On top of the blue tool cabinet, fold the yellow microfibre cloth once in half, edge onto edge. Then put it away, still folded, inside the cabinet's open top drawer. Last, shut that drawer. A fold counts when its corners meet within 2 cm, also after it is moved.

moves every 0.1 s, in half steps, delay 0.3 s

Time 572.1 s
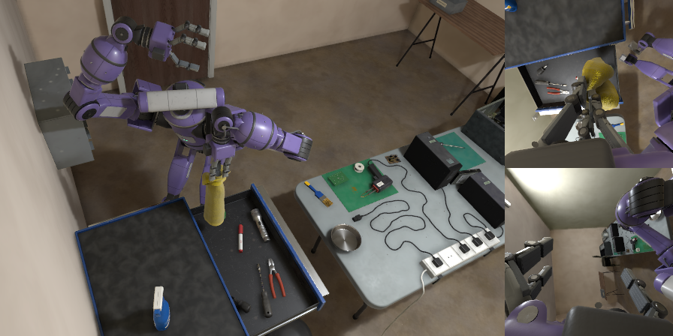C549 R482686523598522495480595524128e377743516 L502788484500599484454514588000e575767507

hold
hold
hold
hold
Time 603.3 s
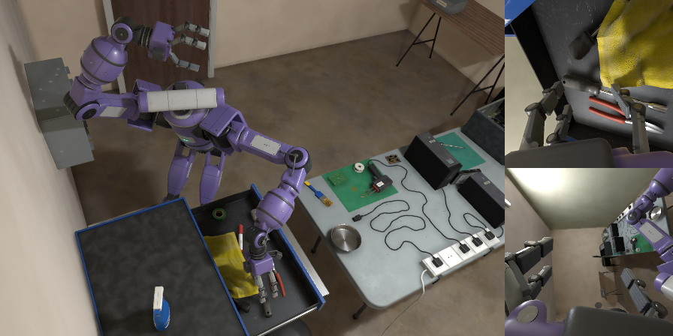C549 R482686523598522495480595524128e377744516 L554871411521588457460548578087e579783505

L500500500
hold
L502500499502500499500
L502502496503500497500
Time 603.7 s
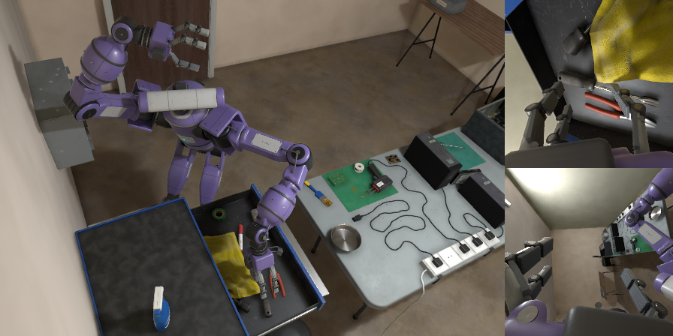C549 R482686523598522495480595524128e377744516 L555871414521588457460548578087e580782507

L502504490503500495500
L503508487505500493500
L502512490503500495500
L503516495
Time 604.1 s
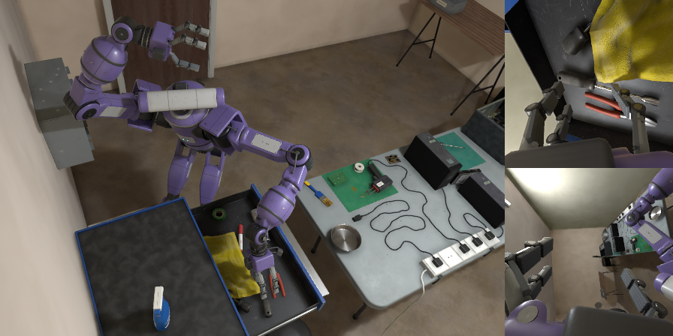C549 R482686523598522495480595524128e377743516 L555871414523588459461547579087e580783506

L502516499
L497514500
L496512498
L497510500
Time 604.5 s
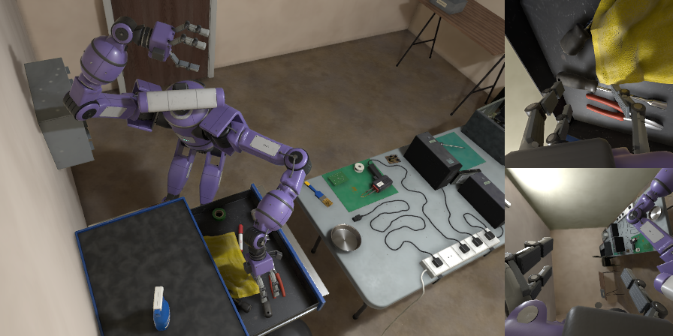C549 R482686523598522495480595524128e377743516 L556874412525588460462547580087e578784503

L499510498
L500510500
L500510500
hold
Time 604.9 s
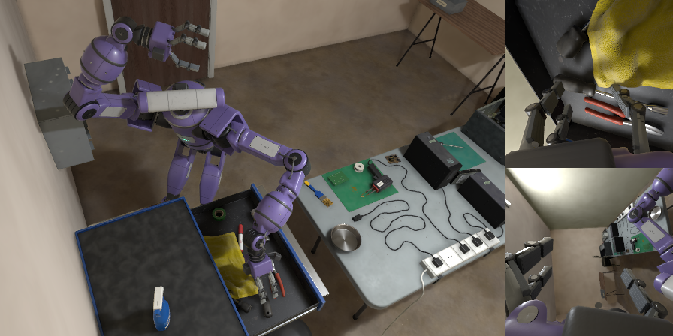C549 R482686523598522495480595524128e377743516 L555877412525588460462547580087e578785502

hold
hold
hold
L501494502
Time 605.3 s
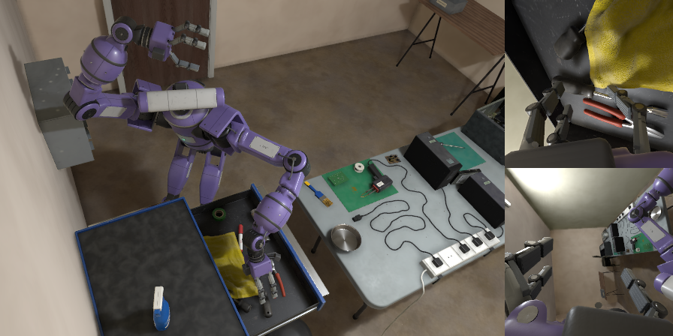C549 R482686523598522495480595524128e377744516 L555878412525588460462547580086e578786502

L501488504
L503490507
L505494509
hold
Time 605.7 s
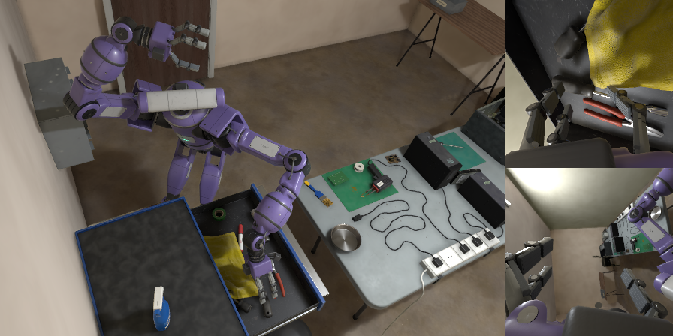C549 R482686523598522495480595524128e377744516 L555877412525588460462547580086e578786502

L501502502
L500506497502500499500
L499510496
L499510496
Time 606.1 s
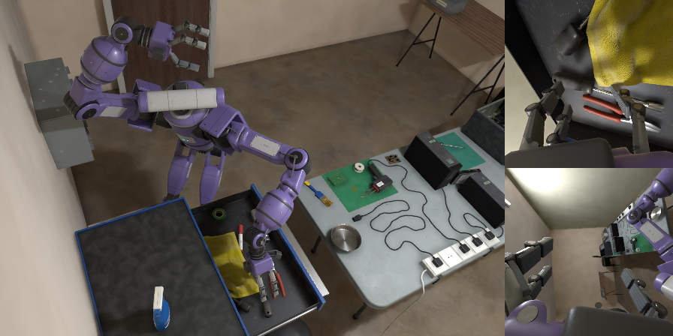C549 R482686523598522495480595524128e377743516 L556876413525588460462547580087e579785504

L500510497
L500510497
L502510499
hold
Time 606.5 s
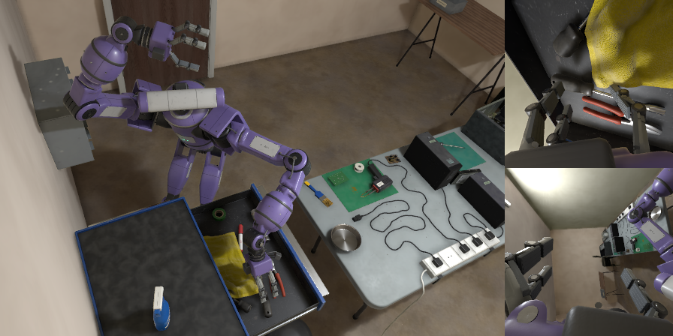C549 R482686523598522495480595524128e377743516 L556877413526588461462546580087e578785502

hold
hold
hold
L498502494
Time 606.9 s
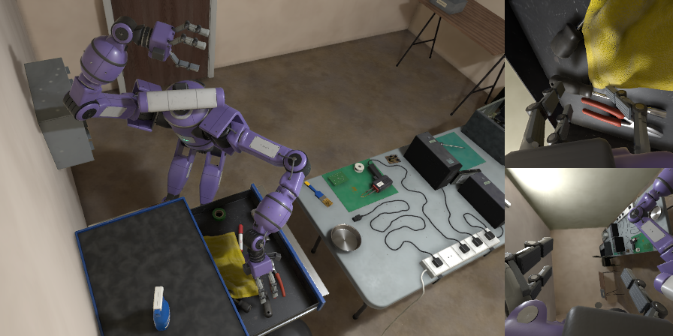C549 R482686523598522495480595524128e377743516 L556878413526588461462546580085e578786502

L495500491
L494500487
L496500483
L499500480
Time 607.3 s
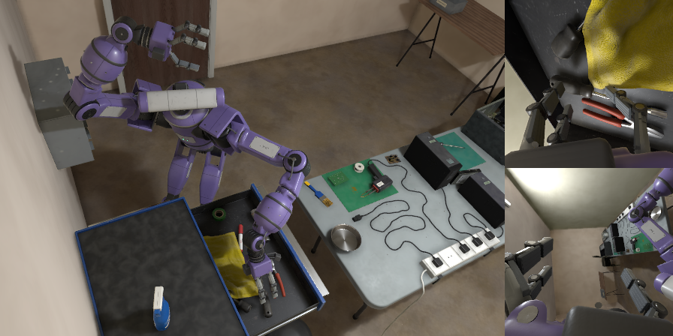C549 R482686523598522495480595524128e377743516 L555878412526588461462546580085e578786502

L502500480
L502500480e490498488
L502500480
L500500482
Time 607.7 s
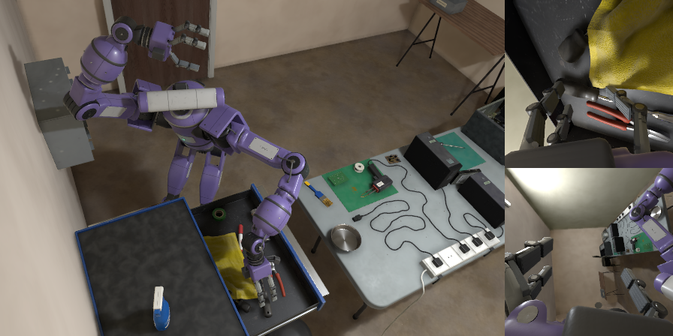C549 R482686523598522495480595524128e377743516 L555878409526588461462546580086e576787499

L501502486
hold
hold
hold
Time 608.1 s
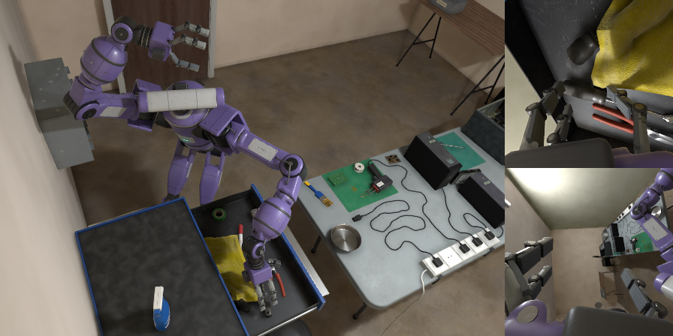C549 R482686523598522495480595524128e377743516 L555878405526588461462546580086e574787497

L502494499
L500484500
L497466505
L491452515
L478450539501500504500
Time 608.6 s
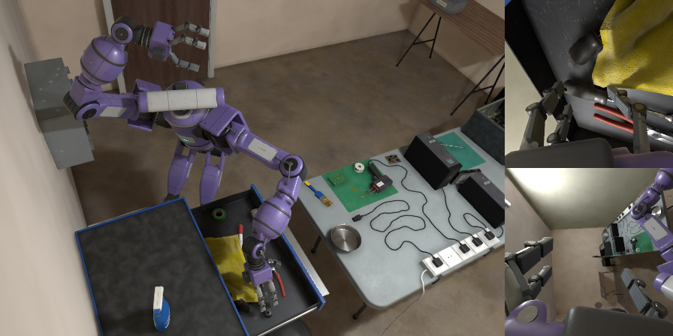C549 R482686523598522495480595524128e377744516 L555877404526588461462546580086e574787497

L460458561502500506500
L451476579503500503500
L443494585503500503500
L441502586504500505500
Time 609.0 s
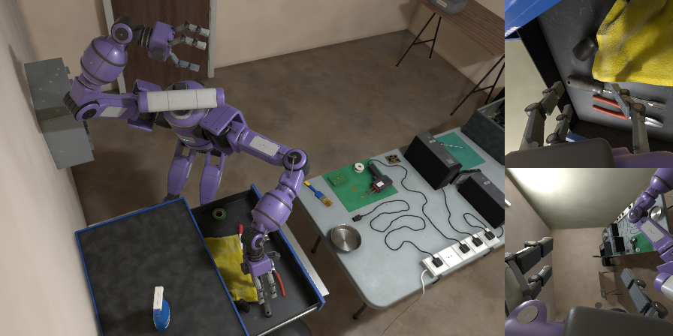C549 R482686523598522495480595524128e377744516 L552867410524589461461546580087e577784501

L443506588504500505500
L441506589
L441506589503498503500
L443510585504498505500
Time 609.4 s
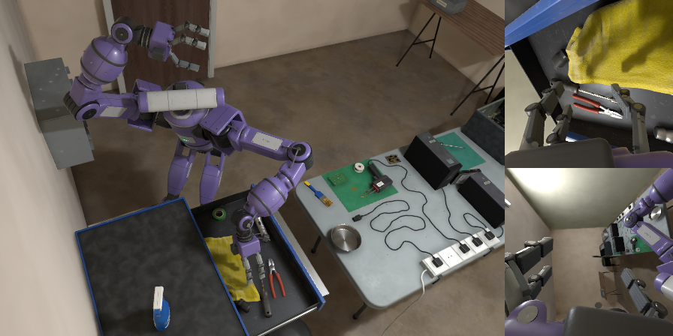C549 R482686523598522495480595524128e377744516 L539865428522590462460544581087e581781508

L449516577
L460530561
L471542544503500503500
L483542524
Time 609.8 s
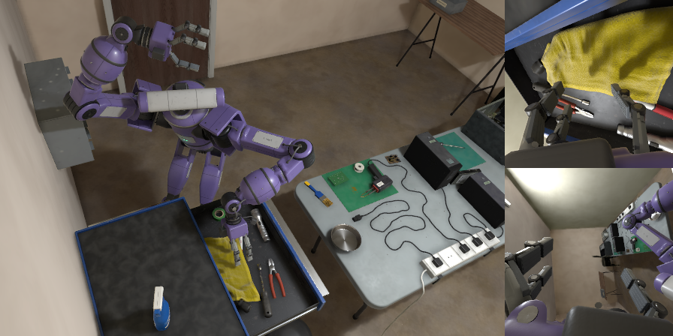C549 R482686523598522495480595524128e378744516 L527867447520591463459542581087e582780511

L495536509
L498528504
L500520503
L500510503
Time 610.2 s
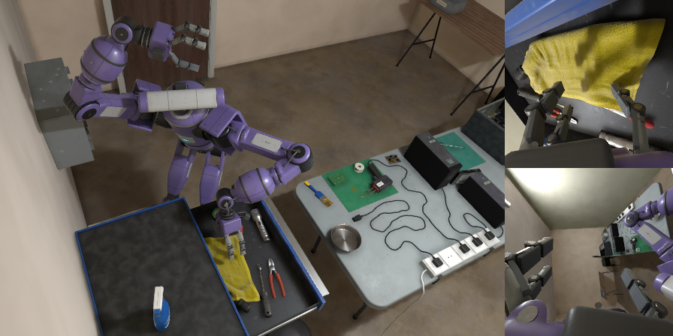C549 R482686523598522495480595524128e377744516 L522874455519591463458541581087e581782508

L498506504
L494504508
L490502516
L485500523
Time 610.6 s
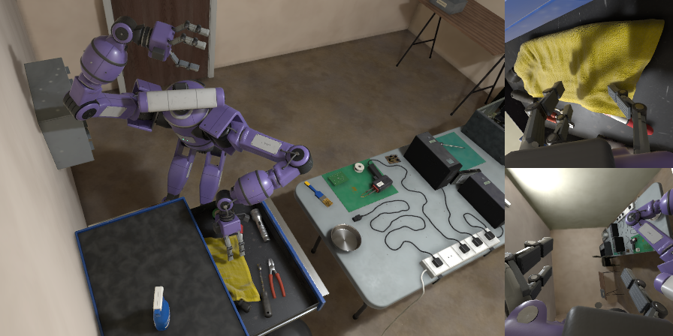C549 R482686523598522495480595524128e377743516 L522878456518592464458540581086e580783506

L483500527
L486500521
L491500515
L490502510e492492491
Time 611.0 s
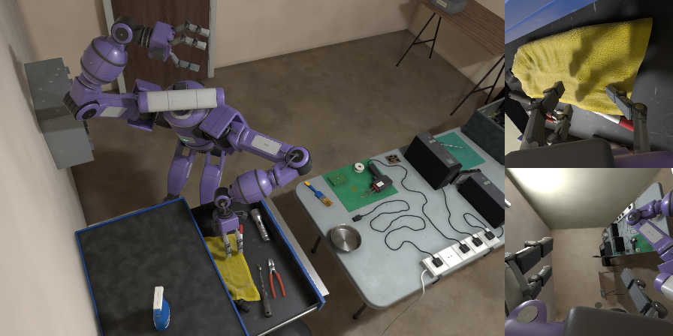C549 R482686523598522495480595524128e377744516 L519878460518591464458541581085e580784505

L489502512e486480486
L490500510e483474485
L487504513503502500500e475468479
L484506513e466458471
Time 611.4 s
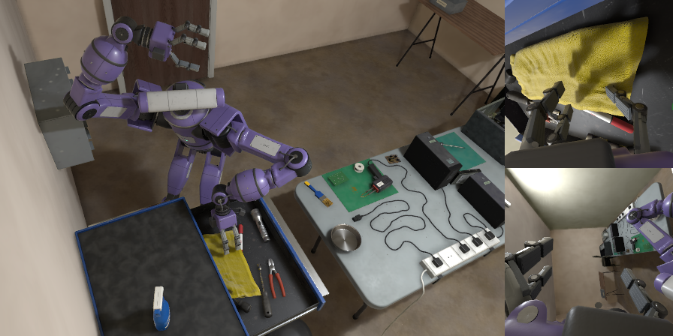C549 R482686523598522495480595524128e378744516 L517879463518591464458540581085e579784504

L495500509502500499500e463448476
L504496505500498497500e474460487
L505498503e492484496
Le499496498
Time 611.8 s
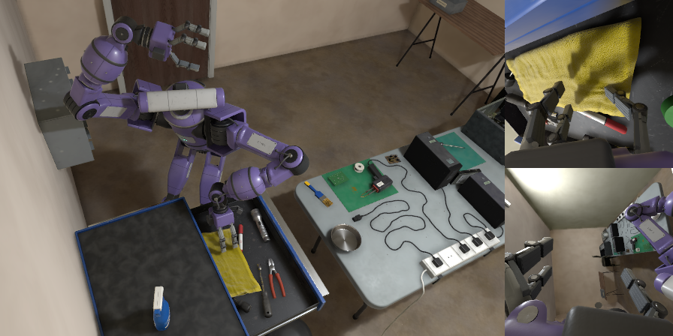C549 R483686523598522495480595524128e378744516 L514879466518592464459540582085e573777499

hold
hold
hold
L500496497
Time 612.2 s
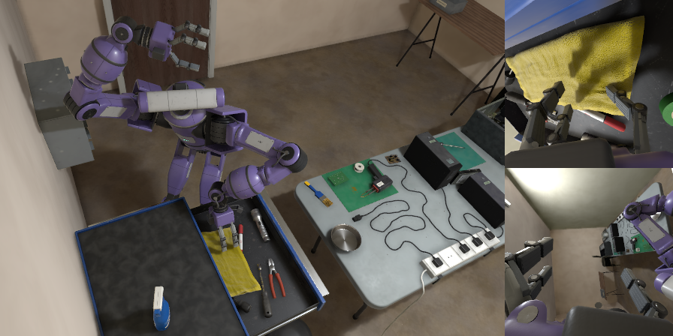C549 R482686523598522495480595524128e378744516 L514878466519592464458540582085e570772498

L502490496
L505478491e525512524
L515466483500498503500e539524545
L536456471502490506500e561536572
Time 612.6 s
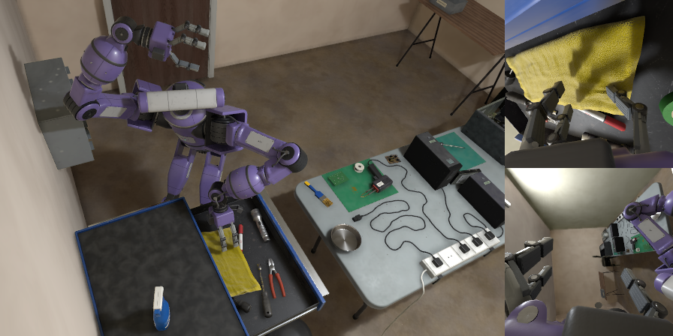C549 R482686523598522495480595524128e378744516 L514878466519592465459540582086e570772498

L555448463503482510500e564544588
L571450460504476512500e552538586
L577456458503476513500e537524573
L584462460503474513500e526516564
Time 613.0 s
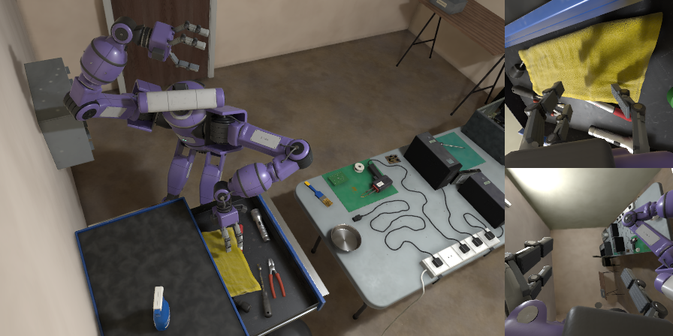C549 R482686523598521495480595524128e378744516 L520870461518593467453538580087e579777508

L583464463503472513500e520522550
L586468469504470515500e517520546
L588472472505468516500e513516538
L588476478505466516500e510516531
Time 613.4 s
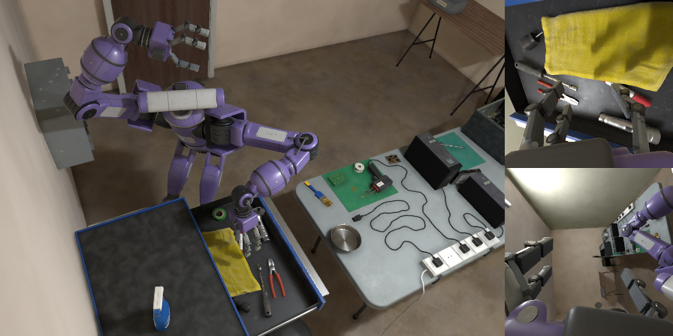C549 R482686523598521495480595525128e378744516 L537860453514595473435529570087e588783525

L579476477504466515500e508514522
L561486486504474512500e504506515
L539492491502484509500e502502509
L519496498500492503500e501502504
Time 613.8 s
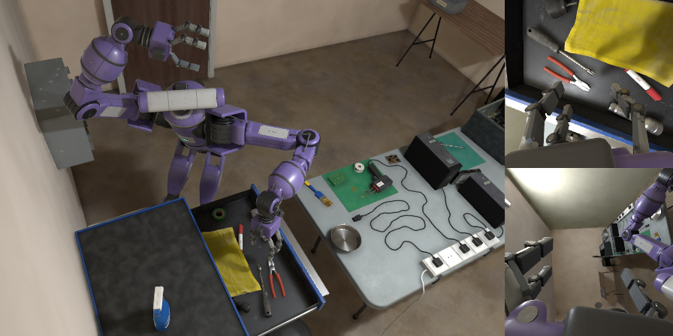C549 R483686523598522495480595524128e378743516 L554854447507597479419518556087e591787533

hold
L500500500
hold
L501500502500500500473
